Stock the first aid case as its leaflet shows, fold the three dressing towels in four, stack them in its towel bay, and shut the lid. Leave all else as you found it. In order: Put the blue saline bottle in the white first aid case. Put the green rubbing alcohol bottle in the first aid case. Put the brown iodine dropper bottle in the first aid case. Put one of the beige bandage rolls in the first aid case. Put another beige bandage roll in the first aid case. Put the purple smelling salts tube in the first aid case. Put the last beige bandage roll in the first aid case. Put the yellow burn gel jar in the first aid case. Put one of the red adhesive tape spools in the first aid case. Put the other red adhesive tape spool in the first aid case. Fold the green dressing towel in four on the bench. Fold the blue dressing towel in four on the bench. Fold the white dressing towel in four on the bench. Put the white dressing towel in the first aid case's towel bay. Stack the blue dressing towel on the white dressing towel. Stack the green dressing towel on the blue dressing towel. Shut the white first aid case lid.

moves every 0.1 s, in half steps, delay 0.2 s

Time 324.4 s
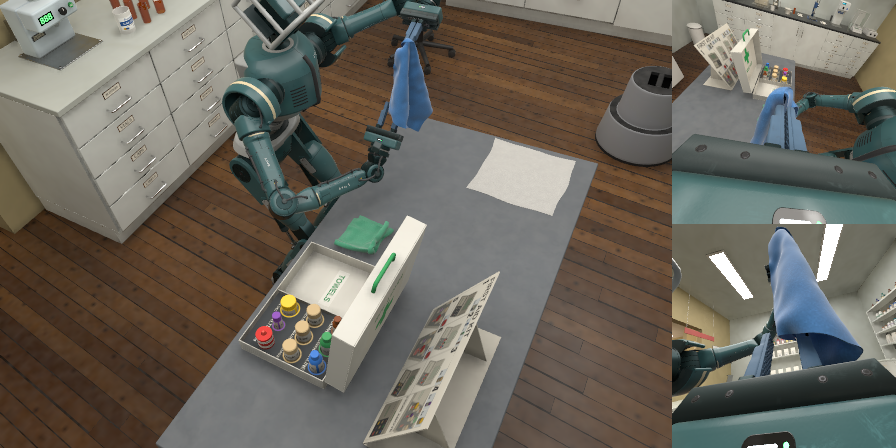C548 R522764615535429562587500451032e434804549 L532718615455537419413500549002e539738721

hold
hold
hold
R502502499500500500490
R503502498
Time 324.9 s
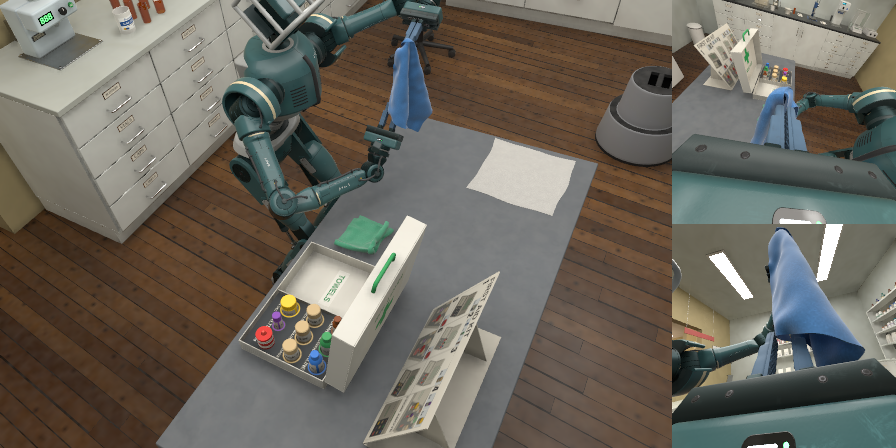C548 R522764615535429562587500451020e434804549 L532718615455537419413500549002e539738721

R505500497
R505498497
hold
hold
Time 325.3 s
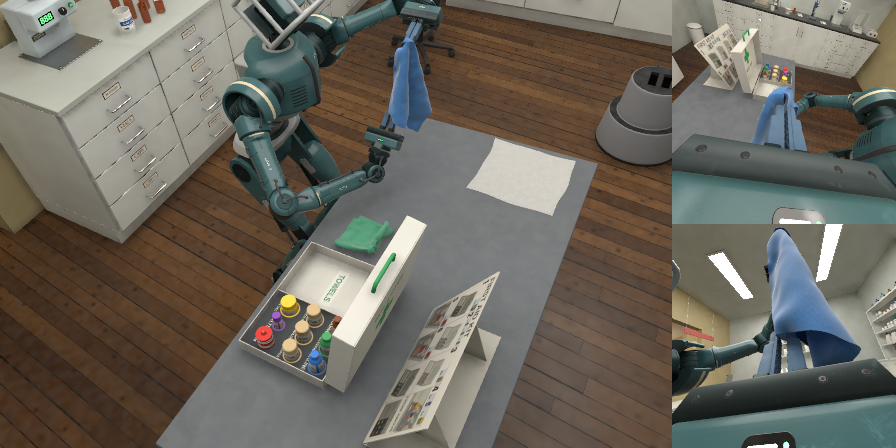C548 R523764615535429562587500451009e435803549 L532718615455537419413500549002e539738721

R498500501500500500495
R498500501500500500495
hold
hold
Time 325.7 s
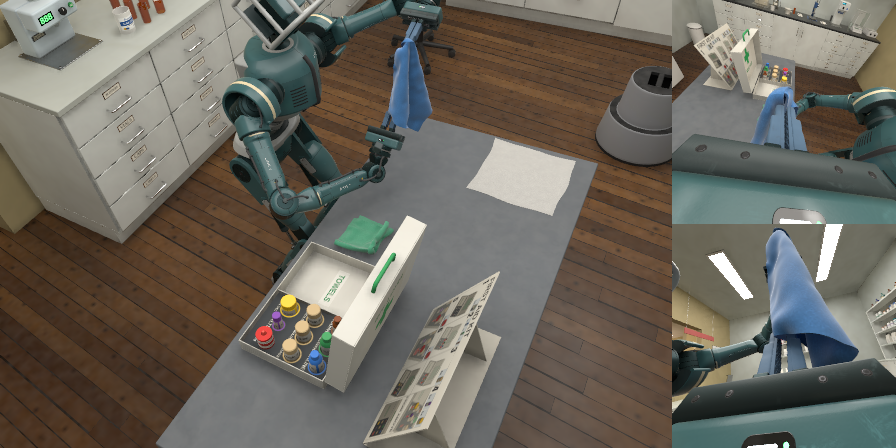C548 R523764615535429562587500451003e435803549 L532718615455537419413500549002e539738721

hold
hold
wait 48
R496498489495500503500 L504506500503500498500
R492496477490500506500 L510516501507500496500
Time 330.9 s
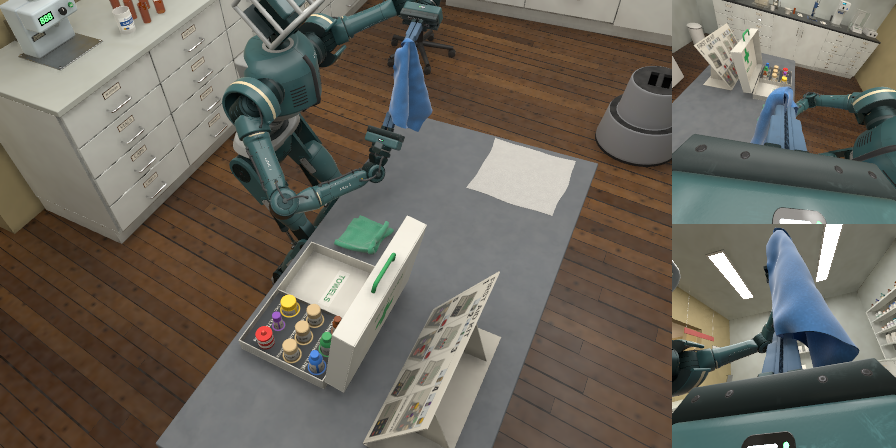C548 R523764615535429562587500451002e435803549 L532718615455537419413500549002e539738721

R486492467484500509500 L517524502509500495500
R482492460482500513500 L522530502512500493500
R480490452477500513500e455434452 L524534502514500492500
R478490448476500514500 L524534502514500492500
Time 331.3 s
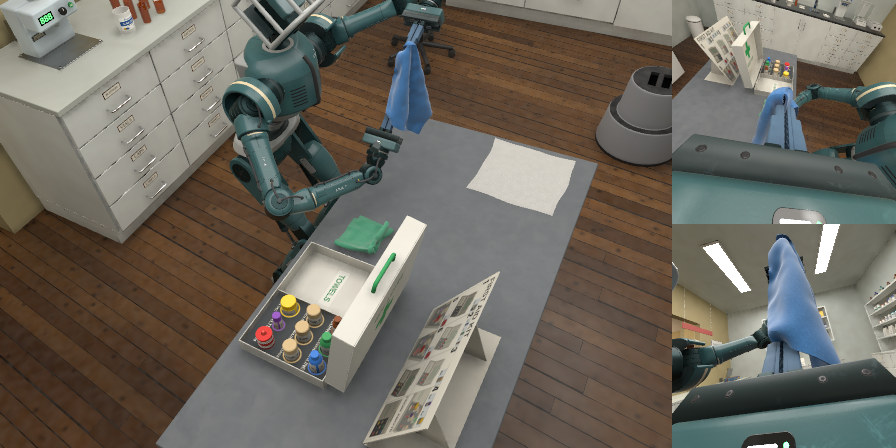C548 R521763609538437568587500451002e428796541 L535722616456543421413500549002e539737719

R480490447476500514500 L527538503516500491500
R484490447476498514500 L529540502516500491500
R493490447473500513500 L530540499516498491500
R501492449471502514500 L533542497515498489500
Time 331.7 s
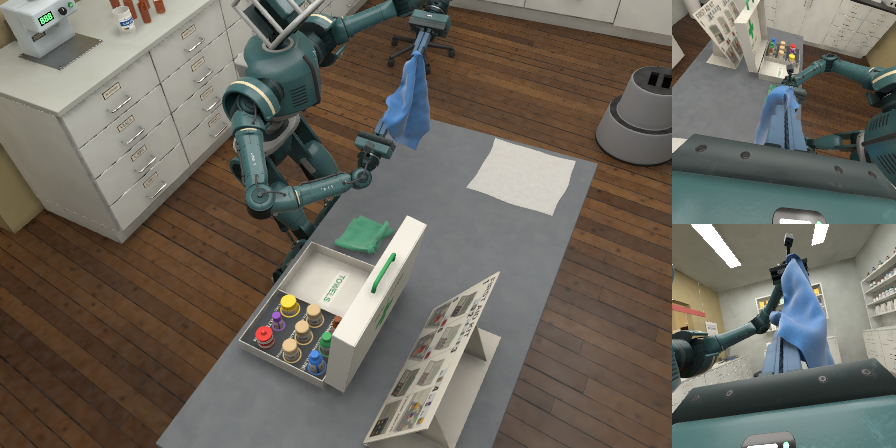C548 R517762599544453576587500450002e420784535 L540729616458553426413500549002e540737718

R509492451469502510500 L532538496512498484500
R518494455469502506500 L529536495513498481500
R527496458469504506500 L531534494512498480500
R532496459467504507500e519454496 L533536493510498481500
